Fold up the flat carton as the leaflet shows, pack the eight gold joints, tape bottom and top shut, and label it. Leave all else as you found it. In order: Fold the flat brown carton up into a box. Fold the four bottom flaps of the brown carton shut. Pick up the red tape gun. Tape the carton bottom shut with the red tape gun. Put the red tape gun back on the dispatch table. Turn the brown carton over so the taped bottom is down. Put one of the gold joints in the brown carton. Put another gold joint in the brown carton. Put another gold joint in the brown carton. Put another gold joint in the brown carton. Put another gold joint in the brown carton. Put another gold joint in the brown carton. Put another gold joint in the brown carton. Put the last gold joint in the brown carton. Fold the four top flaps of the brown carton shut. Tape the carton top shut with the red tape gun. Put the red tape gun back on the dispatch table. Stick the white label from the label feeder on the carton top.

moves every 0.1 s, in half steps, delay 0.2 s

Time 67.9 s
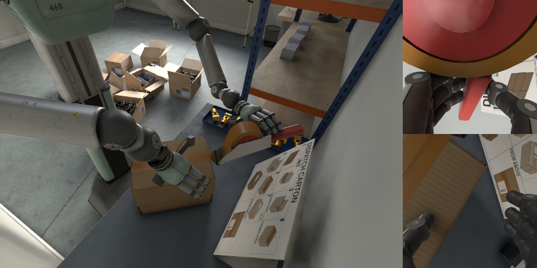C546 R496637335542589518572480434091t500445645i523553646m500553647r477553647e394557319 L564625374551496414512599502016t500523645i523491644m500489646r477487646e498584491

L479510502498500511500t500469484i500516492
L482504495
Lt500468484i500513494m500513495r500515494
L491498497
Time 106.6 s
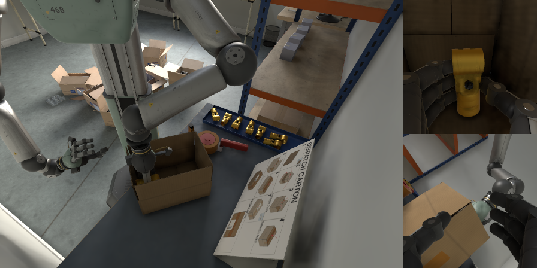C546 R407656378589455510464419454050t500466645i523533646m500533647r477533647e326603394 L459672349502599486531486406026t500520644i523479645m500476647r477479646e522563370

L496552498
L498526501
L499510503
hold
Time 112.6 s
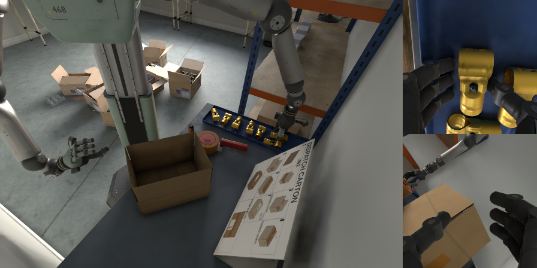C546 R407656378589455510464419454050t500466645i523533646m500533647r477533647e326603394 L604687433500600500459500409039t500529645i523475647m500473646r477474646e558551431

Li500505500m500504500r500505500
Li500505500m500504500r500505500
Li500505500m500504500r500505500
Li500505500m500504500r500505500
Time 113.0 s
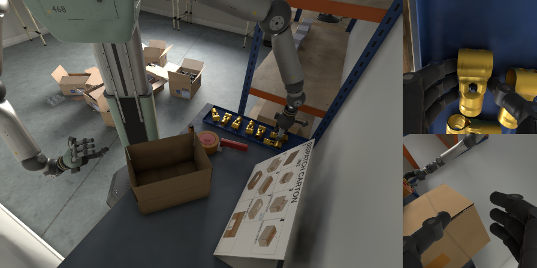C546 R407656378589455510464419454050t500466645i523533646m500533647r477533647e326603394 L604687433500600500459500409036t500531645i523480647m500478646r477480646e558551431

L498496504i500500499m500504500r500505500
Li500499500m500504500r500505500
Lm500504500r500505500
Lm500504500r500499500
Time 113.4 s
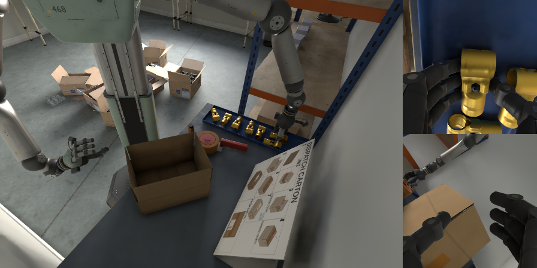C546 R407656378589455510464419454050t500466645i523533646m500533647r477533647e326603394 L604687433500600500459500409032t500532645i523483646m500483646r477485647e558551431

Lm500504500
Lm500499500r500501499
Lt500493499i500504499m500503499r500506499
Lt500484496i500508497m500507497r500510497
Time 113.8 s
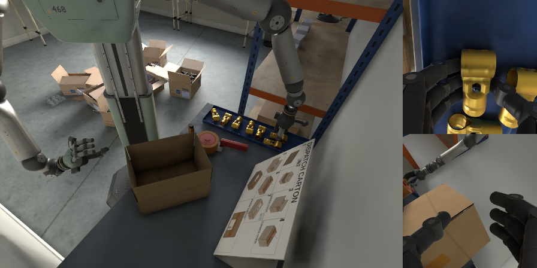C546 R407656378589455510464419454050t500466645i523533646m500533647r477533647e326603394 L604686433500600500459500409030t500532645i523482647m500485647r477485647e558551431

Lt500478493i500511496m500511496r500512496
Lt500480494m500512496
Lt500480494i500509497m500513495r500513495
hold
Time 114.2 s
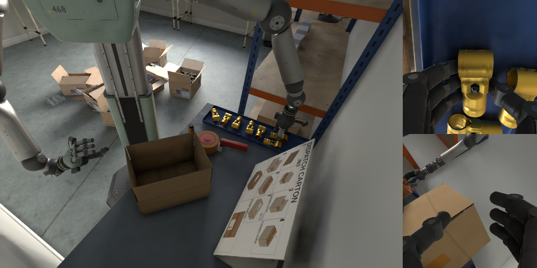C546 R407656378589455510464419454050t500466645i523533646m500533647r477533647e326603394 L604687433500600500459500409026t500529644i523486645m500485646r477487647e558551431

hold
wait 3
L498488501
L498476501
L499452503
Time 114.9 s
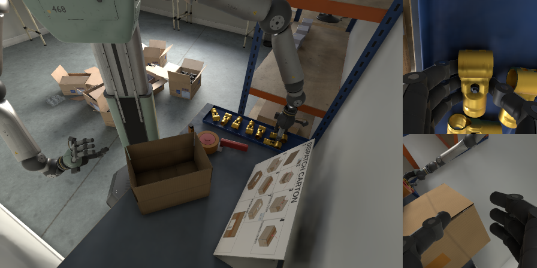C546 R407656378589455510464419454050t500466645i523533646m500533647r477533647e326603394 L604686433500600500459500409026t500529644i523486646m500485646r477487647e558550431

L492432498500496500500
L455428475500484500500
L415434451500474500500
L397436439500468500500
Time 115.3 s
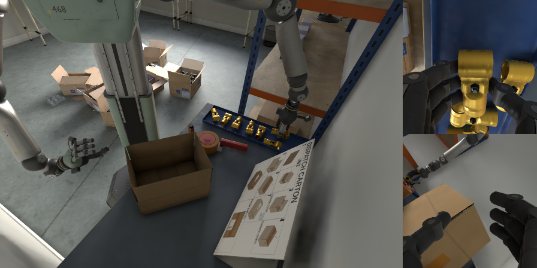C546 R407656378589455510464419454050t500466645i523533646m500533647r477533647e326603394 L603676432500600500461501408026t500529644i523486646m500485646r477487647e560535438

L397436439500464500500
L396438441500464500500
L398442443502464499500
L396442441500464500500
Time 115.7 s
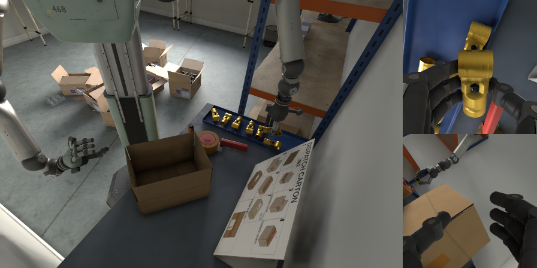C546 R407656378588454510464419454050t500466645i523533646m500533647r477533647e326603394 L581662419501600500486500401026t500529644i523486646m500485646r477487647e559522449

L394442441501464502500
L393446444501466502500
L390448443501468502500
L390452443501468502500
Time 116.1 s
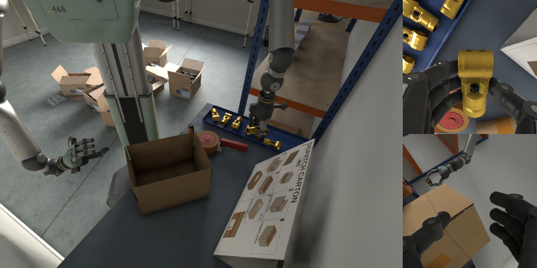C546 R407656378588455510464419454050t500466645i523533646m500533647r477533647e326603394 L556648404501600501516501401026t500529644i523486646m500485646r477487647e558519451

L390456446501470502500
L388460447501474502500
L385464446502476503500
L385472446504480502500
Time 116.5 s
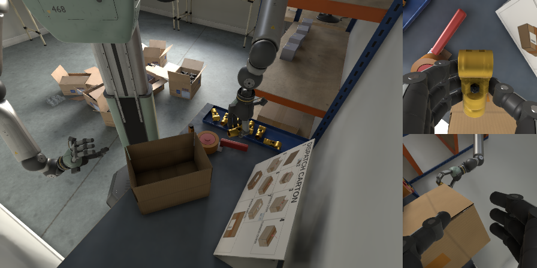C546 R407656378588455510464419454050t500466645i523533646m500533647r477533647e326603394 L535640393500600502535502406026t500529644i523486646m500485646r477487647e560524443

L383478446504484502500
L379486448505488504500e485560376
L380492450505494504500e469556367
L378502449505500504500e457544358
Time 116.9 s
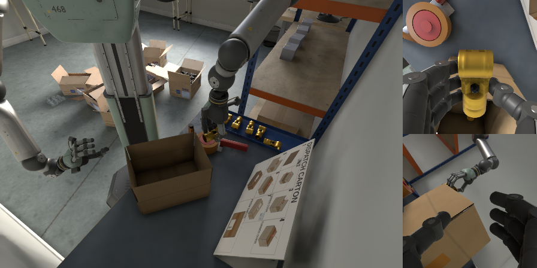C546 R407656378589455510464419454050t500466645i523533646m500533647r477533647e326603394 L506634379497600504548505412026t500529644i523486646m500485646r477487647e559537420

L378512454506502506500e442526358
L381520454506506506500e430504359
L382530456506512506500e415490362
L388538457503522505500e404506381
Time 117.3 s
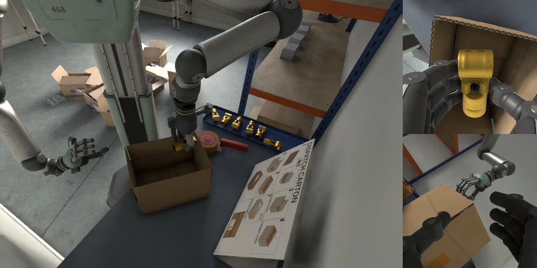C546 R407656378589455510464419454050t500466645i523533646m500533647r477533647e326603394 L480637367493599509546511412026t500529644i523486646m500485646r477487647e547543388

L392550461501526504500e401530405
L420584484501518504500
L452616503
L476628514
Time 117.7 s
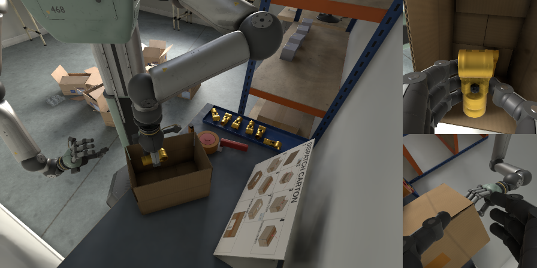C546 R407656378588454510464419454050t500466645i523533646m500533647r477533647e326603394 L459647359492599512532514406026t500529644i523486646m500485646r477487647e527549368

L485626517
L491608511
L492584506
L497552502
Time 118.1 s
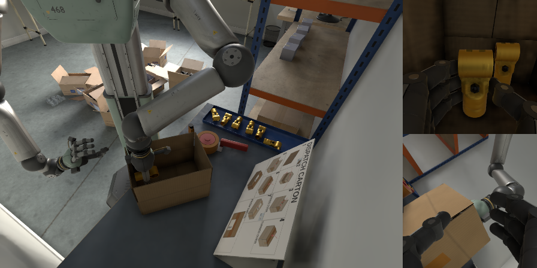C546 R407656378589455510464419454050t500466645i523533646m500533647r477533647e326603394 L453677361492599513531515406026t500529644i523486646m500485646r477487647e518565368

L499526503
hold
L502500503
hold
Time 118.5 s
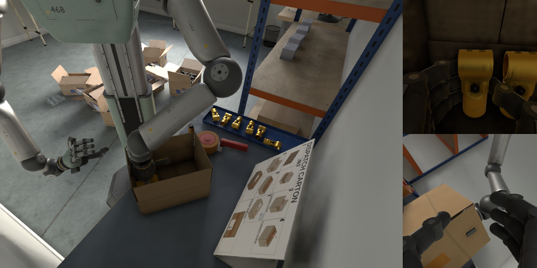C546 R407656378588454510464419454050t500466645i523533646m500533647r477533647e326603394 L452685361492599512531514406026t500529644i523486646m500485646r477487647e516570369

hold
hold
hold
Lt500490498i500505499m500507498r500507498
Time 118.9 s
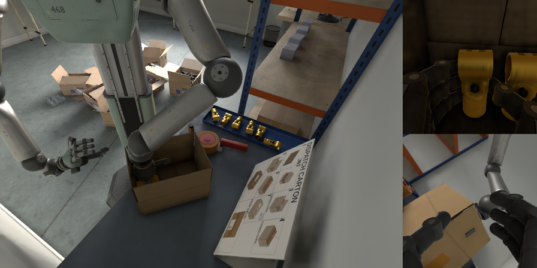C546 R407656378588454510464419454050t500466645i523533646m500533647r477533647e326603394 L453685361492599512531514406026t500529644i523486646m500485646r477487647e516570369

Lt500499500i500500501m500501500r500501500
Lt500501500i500499500m500499500r500499500
hold
Lt500500499i500498499m500499499r500499499
Lt500501500i500498500
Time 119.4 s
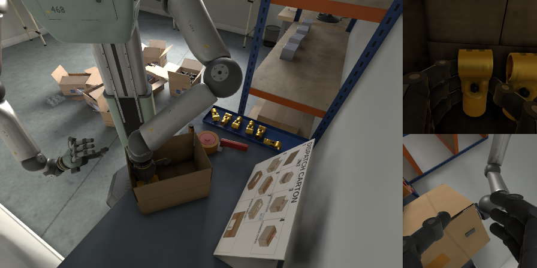C546 R407656378588454510464419454050t500466645i523533646m500533647r477533647e326603394 L453685362492599512531514406030t500531644i523486646m500483647r477485647e516570369

Lt500505500i500494500m500495500r500495500
Lt500510500i500487501m500487500r500488500
Lt500513500i500484501m500484500r500484500
Lt500513500m500489500r500486500
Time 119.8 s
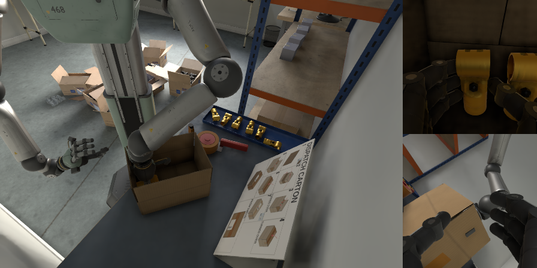C546 R407656378588454510464419454050t500466645i523533646m500533647r477533647e326603394 L453685362492599512531514406039t500534644i523479646m500478647r477481647e516570369

Lt500510500i500493500r500492500
Lt500507500
L500488500
L502466496
